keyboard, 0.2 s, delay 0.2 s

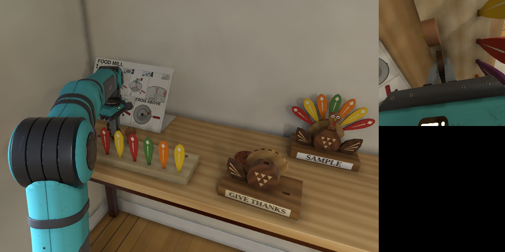R -277 534 923, 0 100 0, -32 0 -95, 14. Camera 606, 2 48 88, 100 -4 0

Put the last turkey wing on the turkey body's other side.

> r13 x13
